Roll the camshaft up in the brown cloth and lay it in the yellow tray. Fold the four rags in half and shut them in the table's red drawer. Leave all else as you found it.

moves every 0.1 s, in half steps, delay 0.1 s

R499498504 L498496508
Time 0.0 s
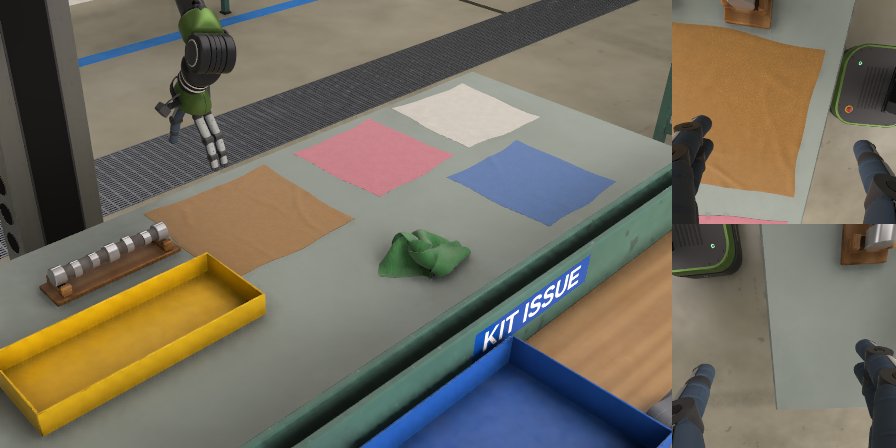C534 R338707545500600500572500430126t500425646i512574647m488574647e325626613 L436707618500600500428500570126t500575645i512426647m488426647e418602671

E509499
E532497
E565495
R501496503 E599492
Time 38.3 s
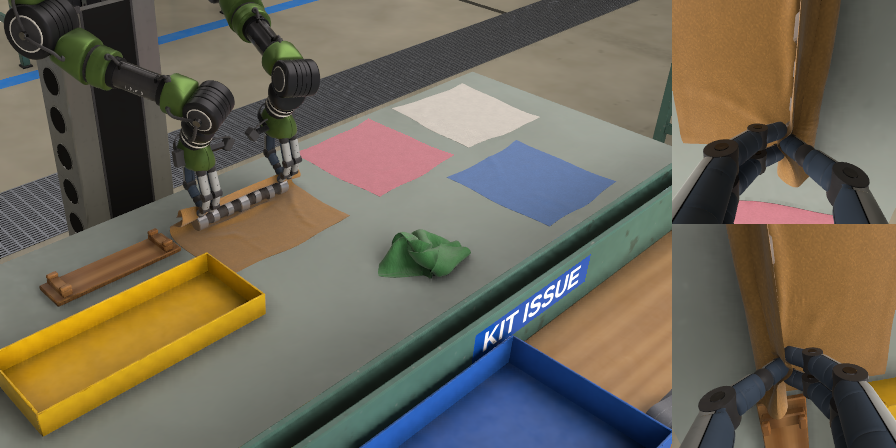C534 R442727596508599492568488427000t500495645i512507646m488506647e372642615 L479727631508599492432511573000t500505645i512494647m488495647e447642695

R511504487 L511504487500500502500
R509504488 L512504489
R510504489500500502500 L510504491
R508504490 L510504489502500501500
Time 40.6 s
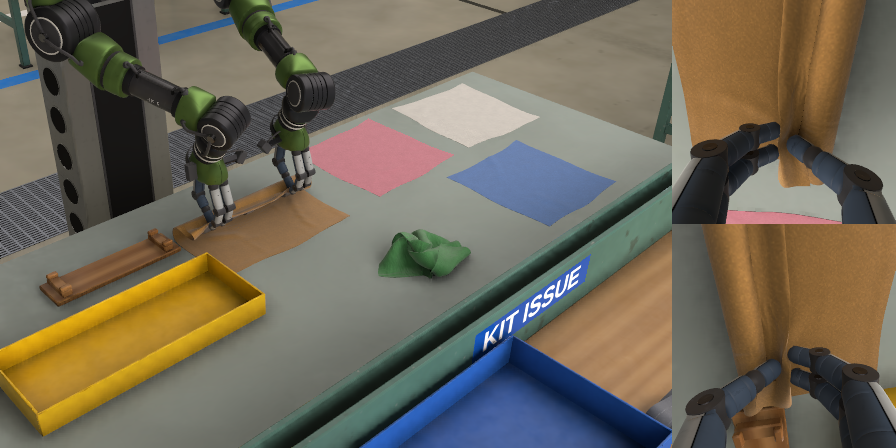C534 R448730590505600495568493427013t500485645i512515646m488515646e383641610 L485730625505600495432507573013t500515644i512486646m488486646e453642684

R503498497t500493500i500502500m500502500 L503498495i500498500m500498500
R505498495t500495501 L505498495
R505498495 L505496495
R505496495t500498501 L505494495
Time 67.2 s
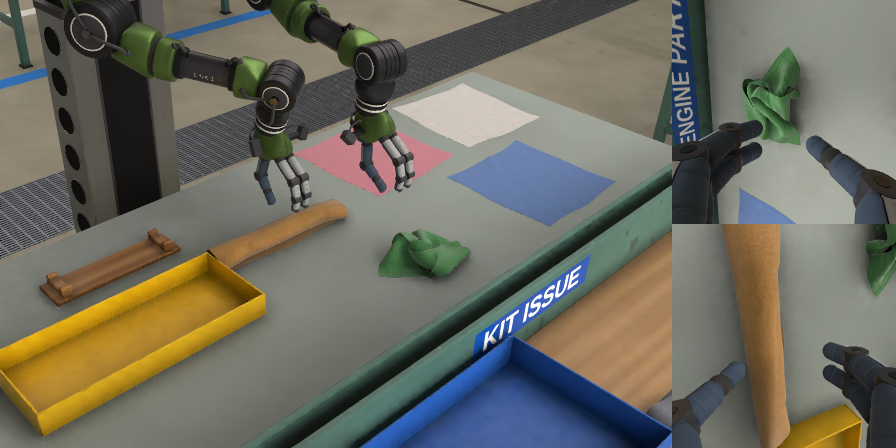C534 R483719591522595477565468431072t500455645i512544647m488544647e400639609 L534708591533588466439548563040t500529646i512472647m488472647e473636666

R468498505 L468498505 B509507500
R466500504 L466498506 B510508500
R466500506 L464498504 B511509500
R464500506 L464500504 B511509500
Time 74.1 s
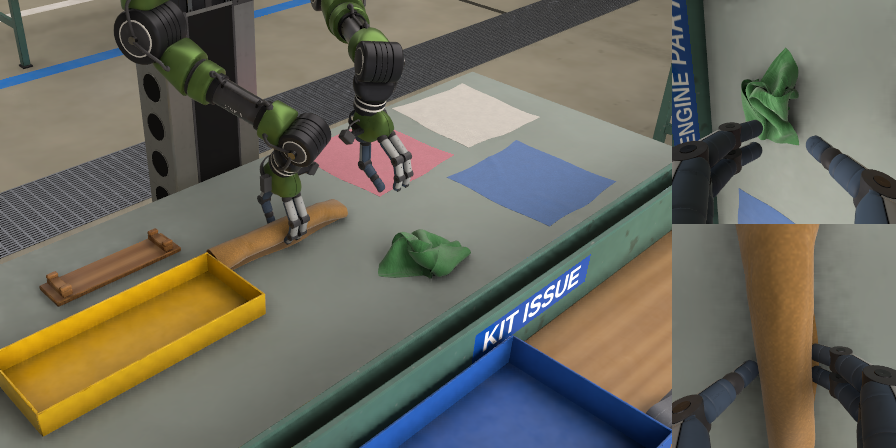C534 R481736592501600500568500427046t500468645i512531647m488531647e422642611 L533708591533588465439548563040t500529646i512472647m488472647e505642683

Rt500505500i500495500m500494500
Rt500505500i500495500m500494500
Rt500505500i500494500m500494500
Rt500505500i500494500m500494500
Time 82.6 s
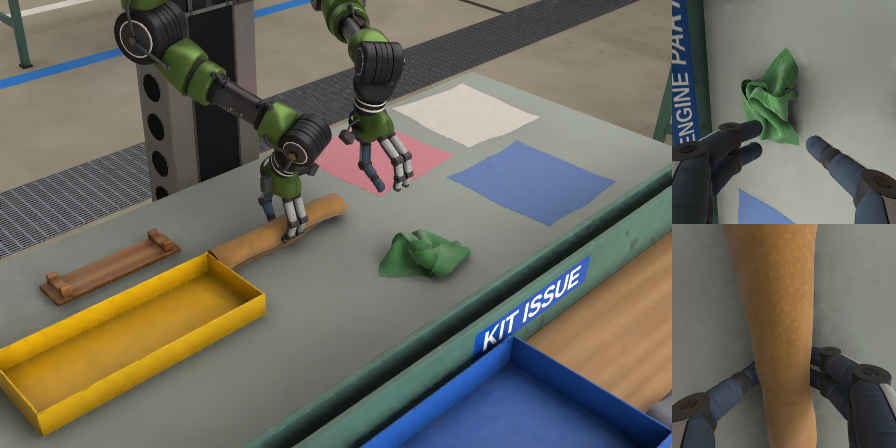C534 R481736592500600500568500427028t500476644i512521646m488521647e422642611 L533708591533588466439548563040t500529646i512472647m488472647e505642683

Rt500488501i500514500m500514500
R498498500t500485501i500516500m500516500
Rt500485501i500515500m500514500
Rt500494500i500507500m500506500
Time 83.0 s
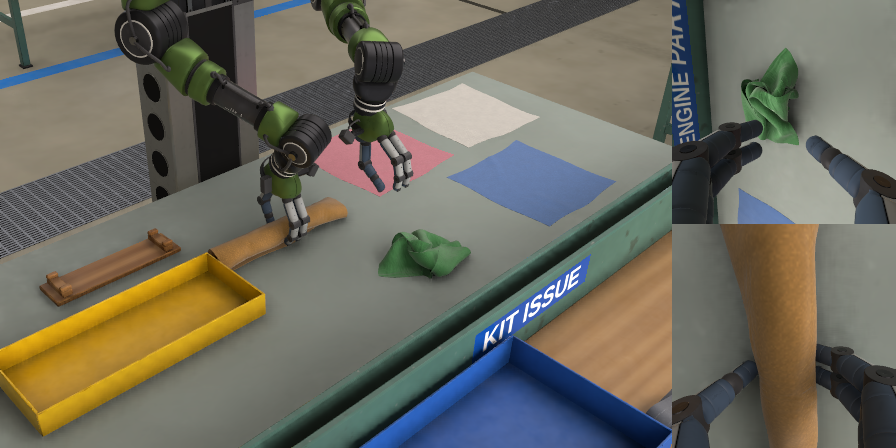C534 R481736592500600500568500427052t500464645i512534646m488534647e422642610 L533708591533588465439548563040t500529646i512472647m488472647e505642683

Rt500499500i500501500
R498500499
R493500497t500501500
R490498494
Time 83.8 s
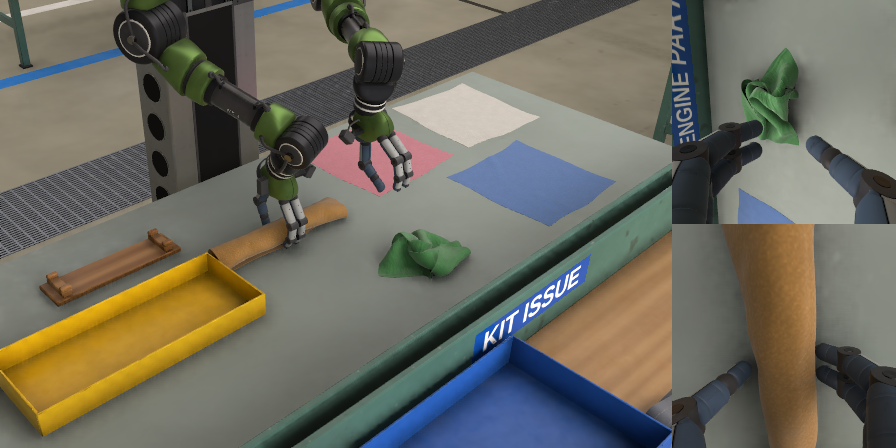C534 R479736590500600500568500427059t500461645i512537646m488537646e422642611 L533708591533588465439548563040t500529646i512472647m488472647e505642683

hold
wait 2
R496498499t500505500i500495500m500495500
R495498497
R493498496t500505500i500495500m500495500
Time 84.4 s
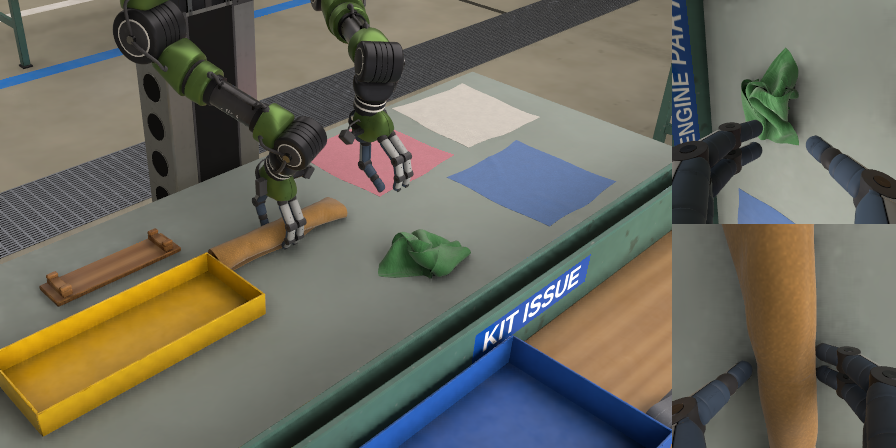C534 R479737590500600500568500427057t500462645i512536646m488537647e421642611 L533708591533588466439548563040t500529646i512472647m488472647e505642683

Rt500505500i500495500m500495500
R496498499t500505500i500495500m500495500
Rt500505500i500495500m500495500
Rt500505500i500495500m500495500
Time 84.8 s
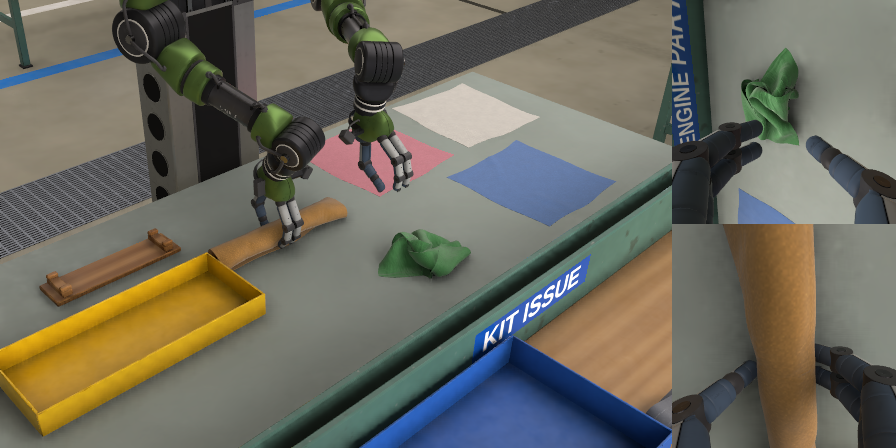C534 R478736589500600500568500427044t500469645i512530647m488530647e421642611 L533708591533588466439548563040t500529646i512472647m488472647e505642683

Rt500505500i500495500m500495500
Rt500505500i500495500m500495500
Rt500505500i500495500m500495500
Rt500505500i500495500m500495500
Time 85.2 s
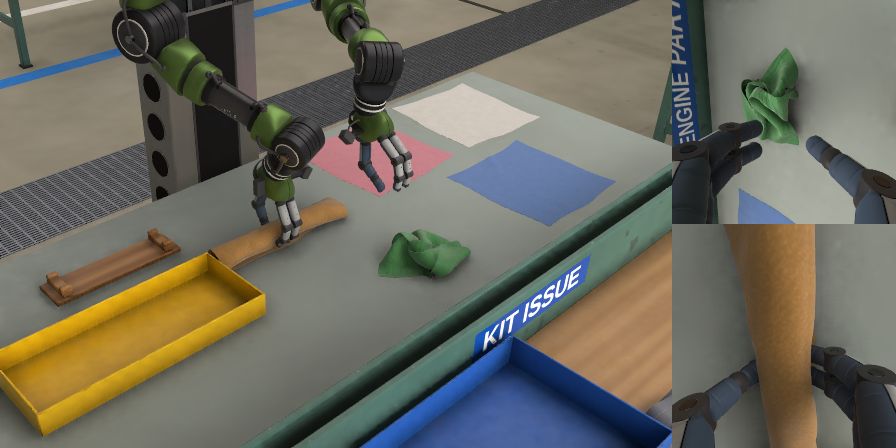C534 R478736589500600500568500427034t500474645i512525647m488525647e421642611 L533708591533588465439548563040t500529646i512472647m488472647e505642683

Rt500501500i500494500m500494500
hold
Ri500493499m500493499
Ri500492499m500493499
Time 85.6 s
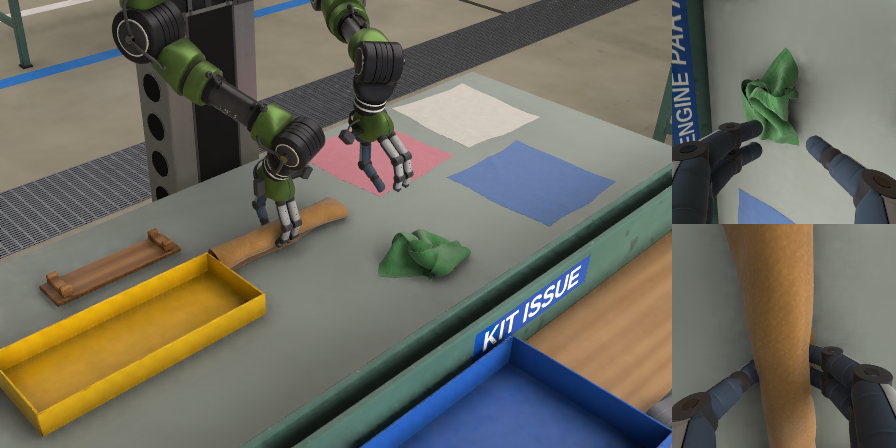C534 R478736589500600500568500427033t500473646i512523648m488523648e421642611 L533708591533588466439548563040t500529646i512472647m488472647e505642683

Rm500493499
Rt500503499i500497499m500497499
Rt500516495i500488496m500488496
Rt500529488i500478491m500478491
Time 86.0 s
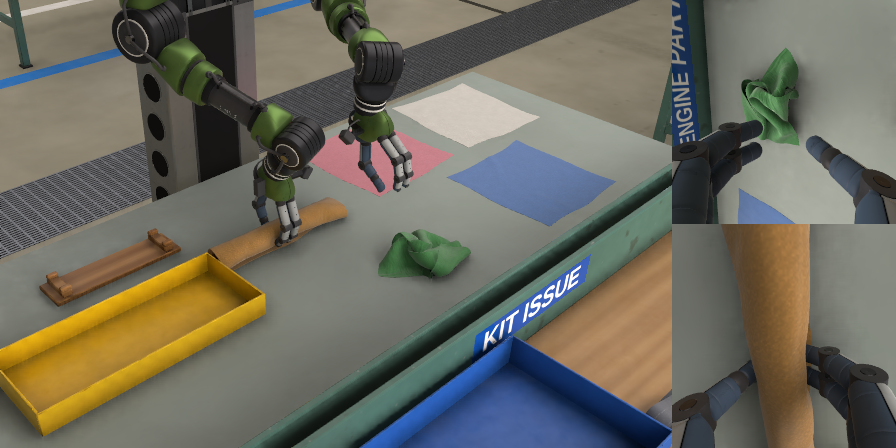C534 R478736589500600500568500427033t500471646i512521648m488521648e421642611 L533708591533588466439548563040t500529646i512472647m488472647e505642683

R499498502t500536482i500471487m500471487
R499494502t500535483
R498492500
R500488500t500528487
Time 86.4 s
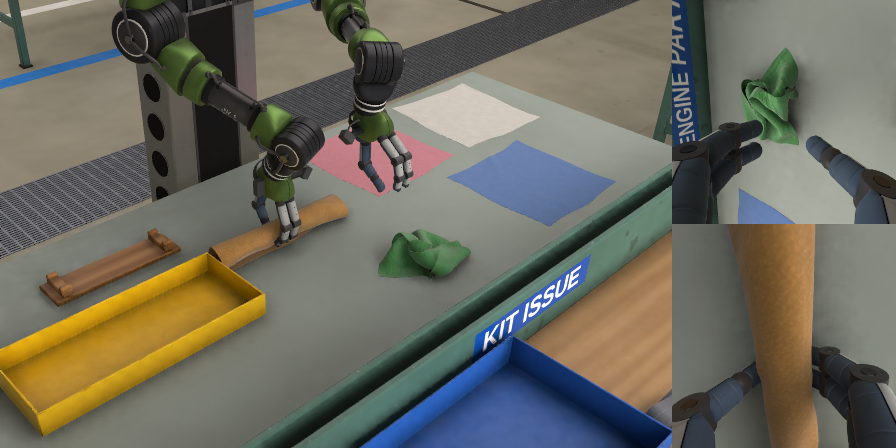C534 R478737589500600500568500427024t500479643i512520647m488520647e421642611 L533708591533588466439548563040t500529646i512472647m488472647e505642683

R500482500
R502476501
R500474502
R500466502498500499500
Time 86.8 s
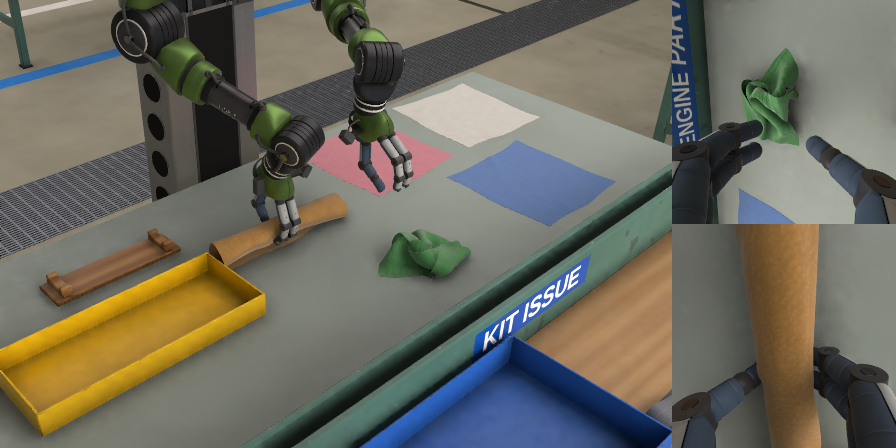C534 R478736589500600500568500427024t500479643i512520647m488520647e420642612 L533708591533588466439548563040t500529646i512472647m488472647e505642683

R500468500
R500472500
R500480500
hold
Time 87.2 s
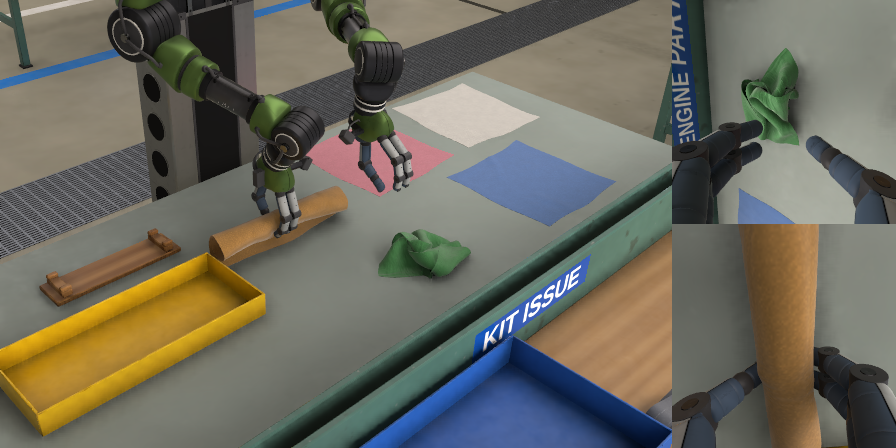C534 R478731589501600499568499427024t500479643i512520647m488520647e419642613 L533708591533588466439548563040t500529646i512472647m488472647e505642683

hold
hold
hold
R499478502495498495500
R499460502490498492500
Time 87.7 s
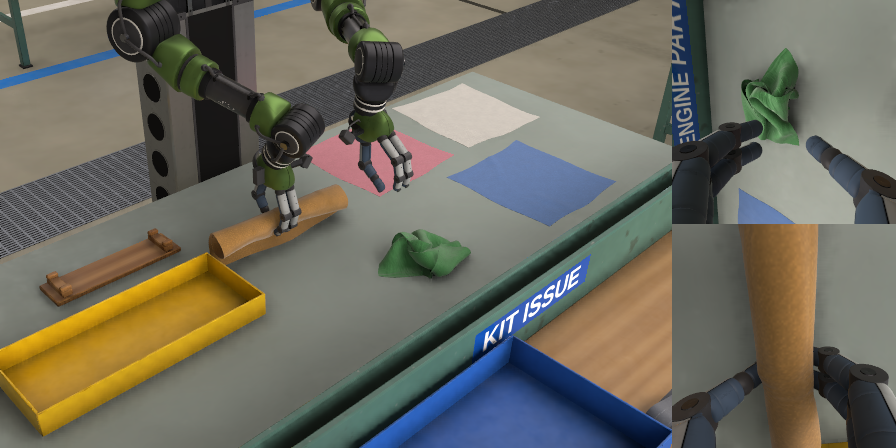C534 R478730589500600499568499427024t500479643i512520647m488520647e418642613 L533708591533588466439548563040t500529646i512472647m488472647e505642683

R499448502487498489500
R500446500487500487500
R500450500486500485500
R500454498486500485500
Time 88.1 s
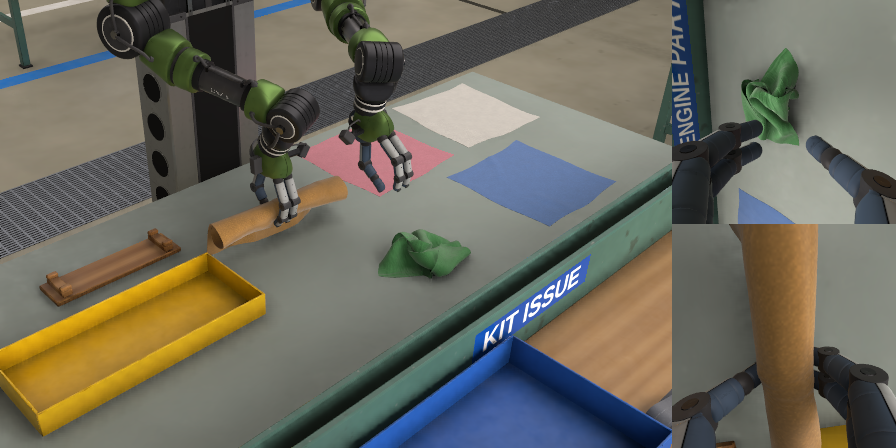C534 R478725589505600494569493428024t500479643i512520647m488520647e413641615 L533708591533588466439548563040t500529646i512472647m488472647e505642683

R501458496487500487500
R501462494487500487500t500528487
R497468486488500491500
R492472475492500492500
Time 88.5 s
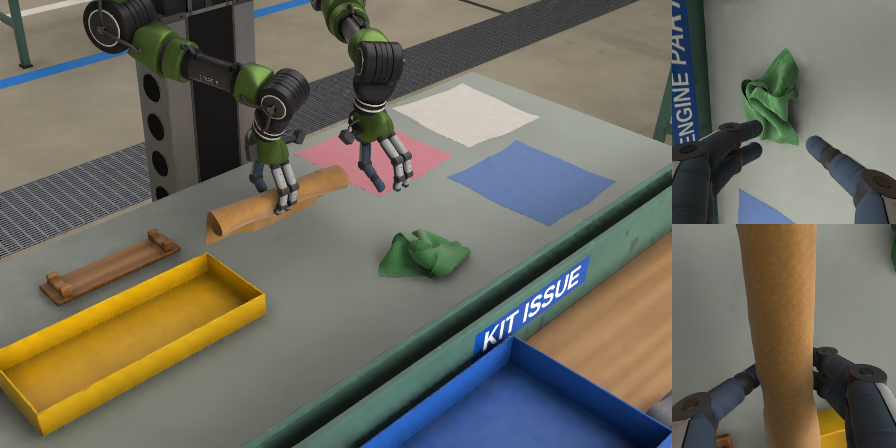C534 R478718587513598486568480429022t500479643i512518646m488518646e406640618 L533708591533588466439548563040t500529646i512472647m488472647e505642683

R484476459494500493500
R476478442495500495500
R467478428495500495500
R460480419495500497500
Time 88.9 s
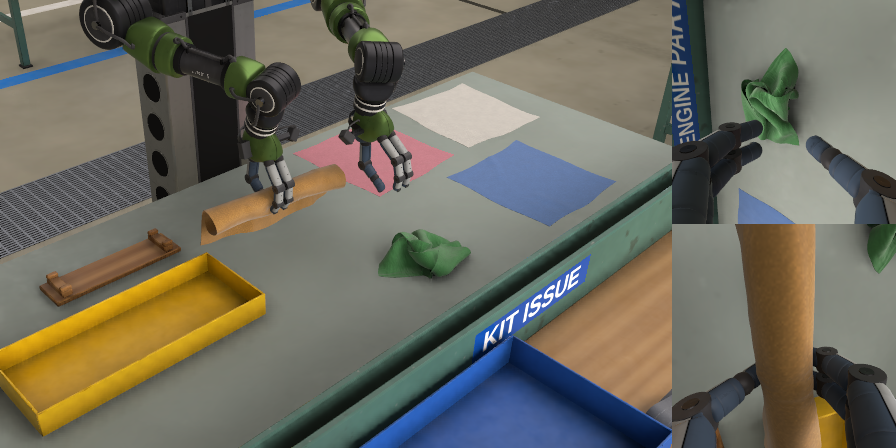C534 R477715581518597482567475430022t500479643i512518646m488518646e405639621 L533708591533588466439548563040t500529646i512472647m488472647e505642683

R457484414495500497500
R457488414493500497500
R455490414
R451492415
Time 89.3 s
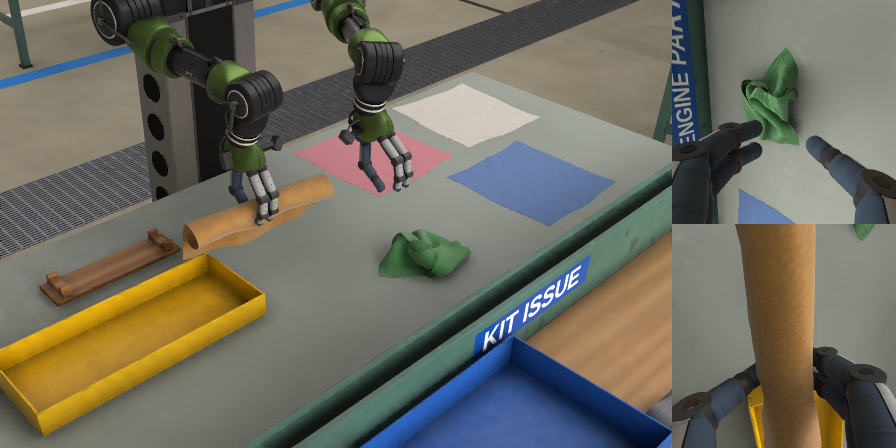C534 R470713567520596480566472431022t500479643i512518646m488518646e409639625 L533708591533588466439548563040t500529646i512472647m488472647e505642683

R446492412
R443494407
R440494403
R437494400m500475489
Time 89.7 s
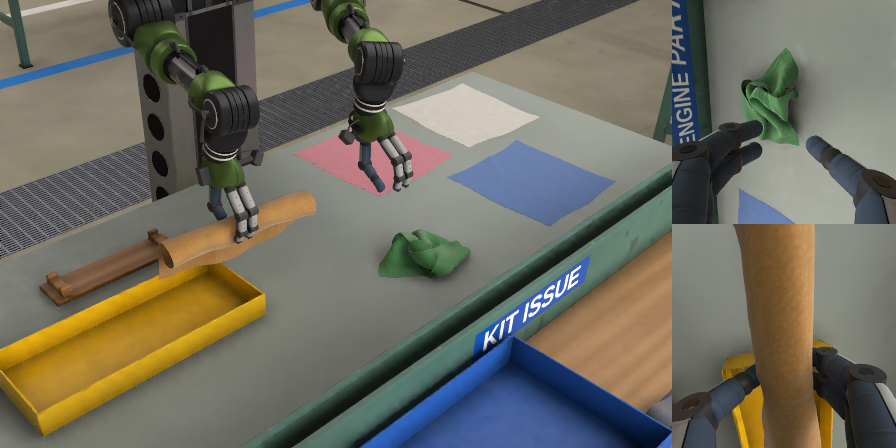C534 R463713554520596479566470431022t500479643i512518646m488518646e416640624 L533708591533588466439548563040t500529646i512472647m488472647e505642683

R435494400500500500500
R434494403
R435494406
R438494412
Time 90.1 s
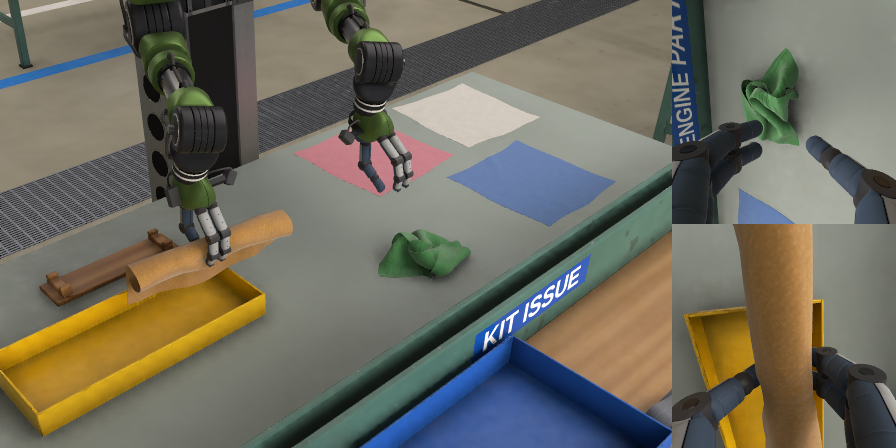C534 R453713537521595479566470431021t500479643i512518646m488517646e424642616 L533708591533588466439548563040t500529646i512472647m488472647e505642683

R444494419
R448494426
R451494433501500504500
R455496439
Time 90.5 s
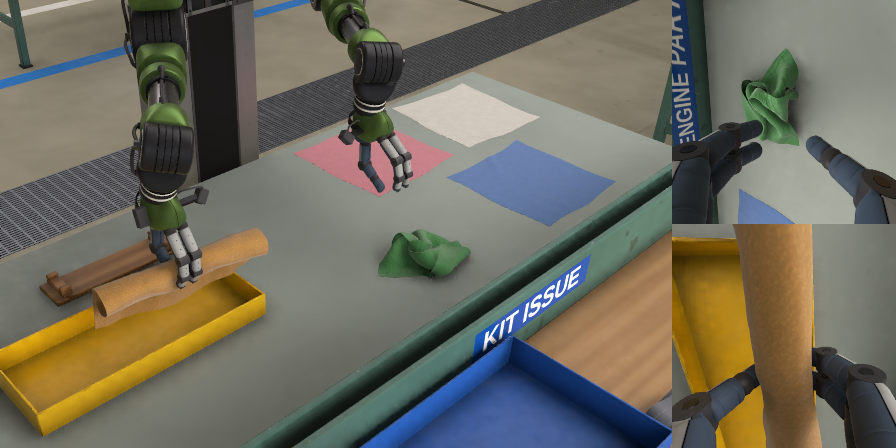C534 R442714521521595479566470431021t500479643i512518646m488517646e427642605 L533708591533588466439548563040t500529646i512472647m488472647e505642683

R458500442503500505500
R458506444504500507500
R461510449506500507500
R465512455506500507500
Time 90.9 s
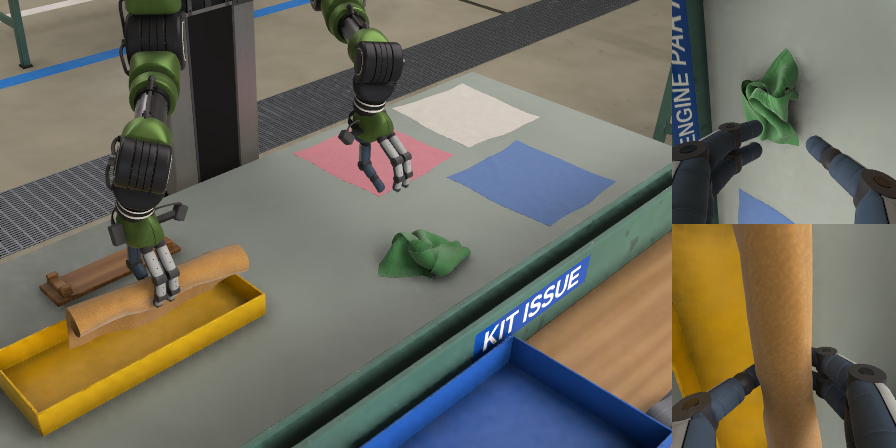C534 R435715510519596481567473431021t500479643i512518646m488517646e427641594 L533708591533588466439548563040t500529646i512472647m488472647e505642683

R473514465505500505500
R480516478505500505500
R488520491506500507500
R494526499509500510500
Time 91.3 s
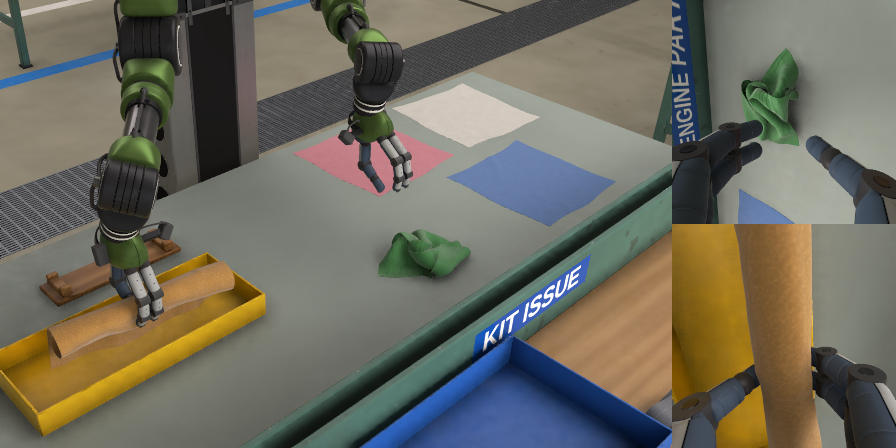C534 R430719503516597484568477430021t500479643i512518646m488517646e428639584 L533708591533588466439548563040t500529646i512472647m488472647e505642683

R497530503509500510500
R497532507511500512500
R492530510509502510500
R489526515511502510500
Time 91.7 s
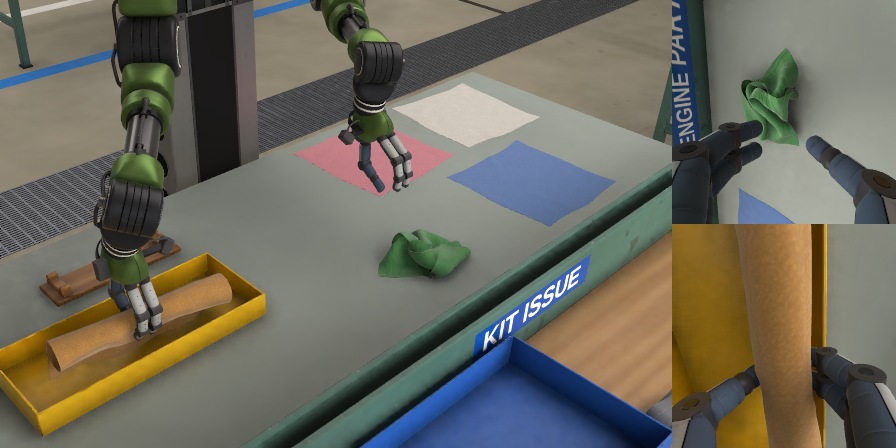C534 R429725503511599489569485429021t500479643i512518646m488517646e428637578 L533708591533588466439548563040t500529646i512472647m488472647e505642683

R486522518508500508500
R484518520508500508500
R483514523508500506500
R483514525506500507500
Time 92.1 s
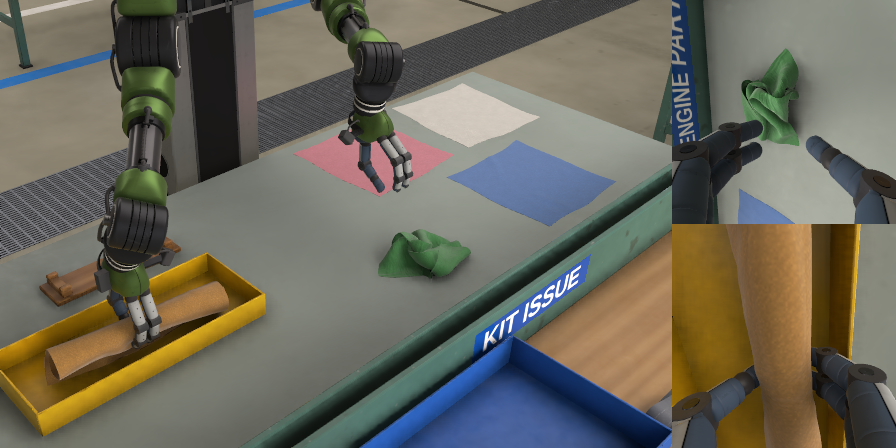C534 R426730505505600494569492428021t500480643i512518646m488517646e429635574 L533708591533588466439548563040t500529646i512472647m488472647e505642683

R483510523505500505500
R482508521503500505500
R487502515503500503500
hold
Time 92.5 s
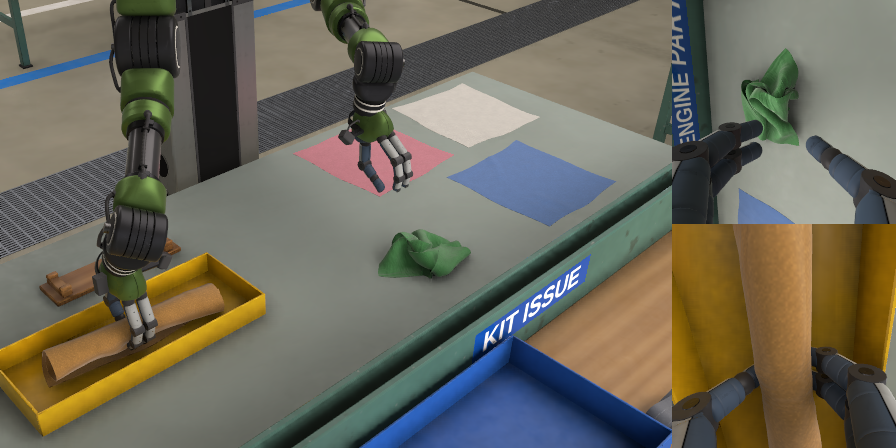C534 R424733508502600497569497428021t500480643i512518646m488517646e429635573 L533708591533588466439548563040t500529646i512472647m488472647e505642683

Rt500528487
hold
hold
hold
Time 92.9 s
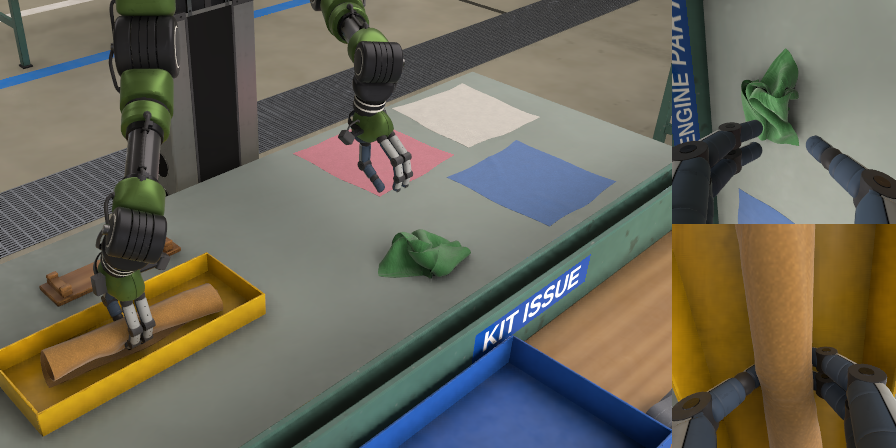C534 R423734509501600498569498428021t500480643i512518646m488517646e429635573 L533708591533588466439548563040t500529646i512472647m488472647e505642683

hold
R501490504
hold
hold
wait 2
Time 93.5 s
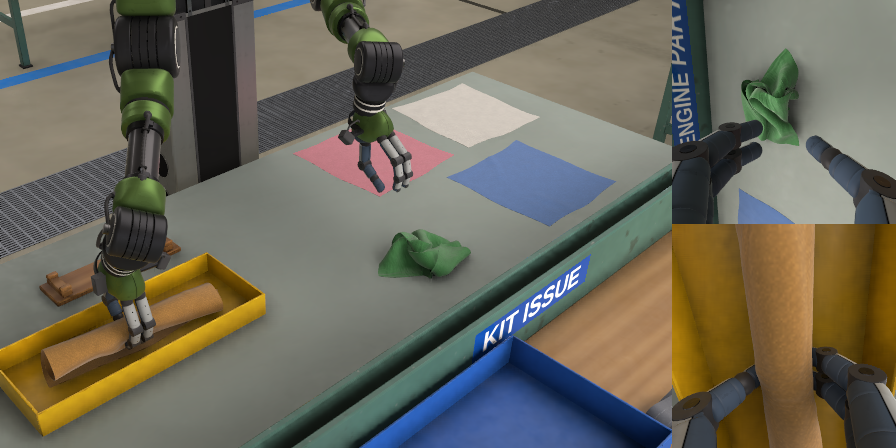C534 R423734509501600498569498428021t500480643i512518646m488517646e429635573 L533708591533588466439548563040t500529646i512472647m488472647e505642683

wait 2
R499494504
R497496505
R496496507502500500500
R496498507
R497498505502500501500
R497498505
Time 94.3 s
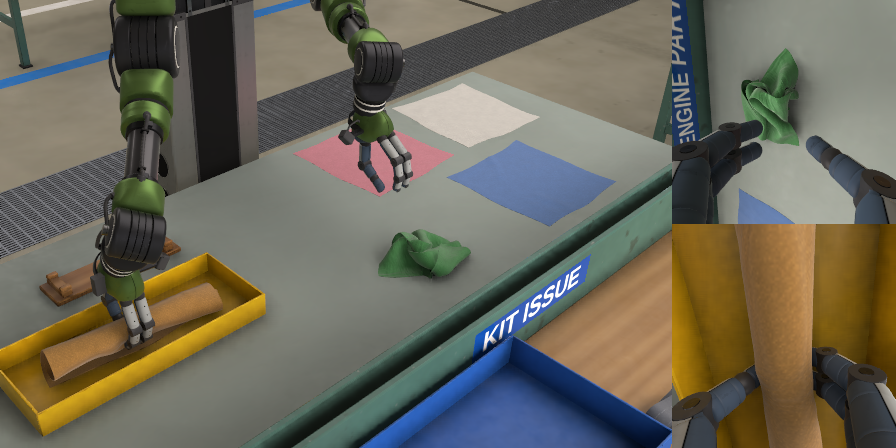C534 R422735510501600499569498428020t500480643i512518646m488517646e428635573 L533708591533588466439548563040t500529646i512472647m488472647e505642683

R497496505
R497496505
R499498504
R499498504
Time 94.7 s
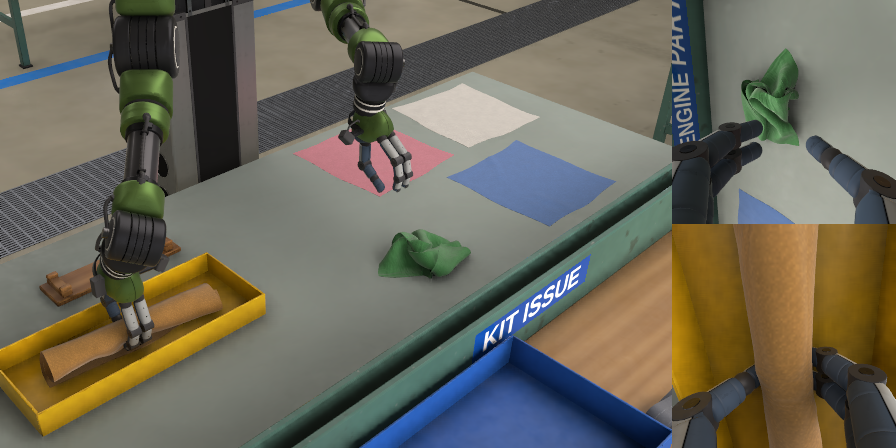C534 R422735510501600499569499428020t500480643i512518646m488517646e428635572 L533708591533588466439548563040t500529646i512472647m488472647e505642683

R501492504
hold
hold
hold
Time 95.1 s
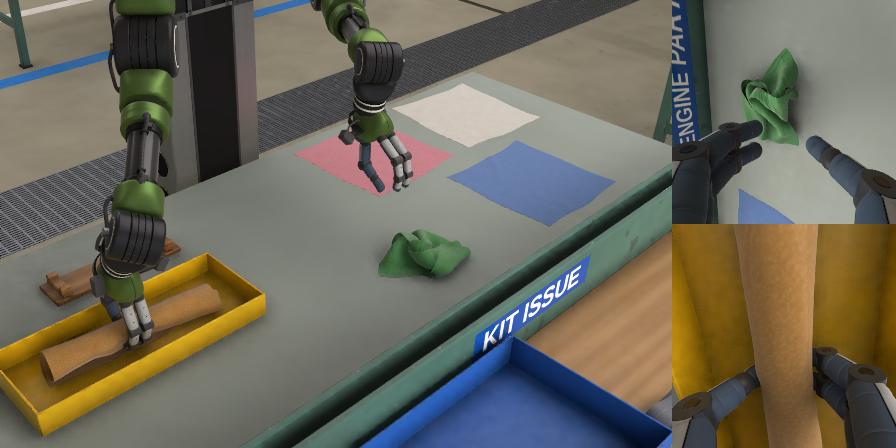C534 R422735510501600499569499428020t500480643i512518646m488517646e428635572 L533708591533588466439548563040t500529646i512472647m488472647e505642683

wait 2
R499492502
hold
R499498502
Rt500520492i500482493m500483493
Rt500500499i500502499m500503499
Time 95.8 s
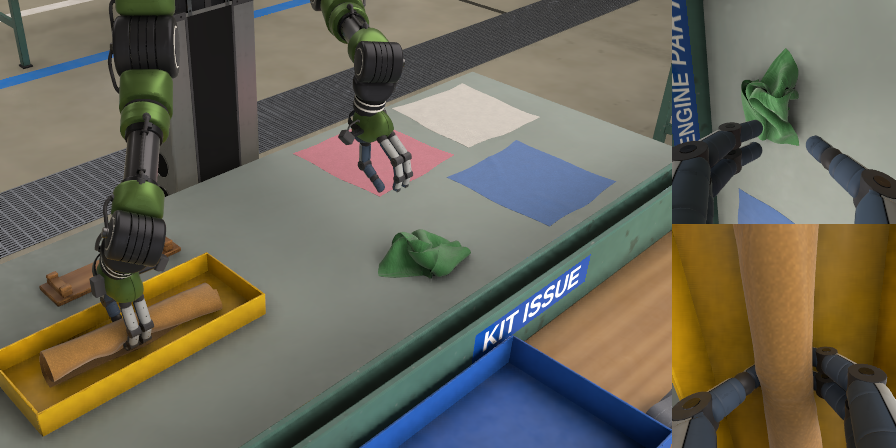C534 R422736510501600500569499428020t500480643i512518646m488517646e428635572 L533708591533588466439548563040t500529646i512472647m488472647e505642683

Rt500482503i500519501m500520501
Rt500478502i500523500m500524500
Rt500479501i500523500m500523500
Rt500491500i500515499m500512499
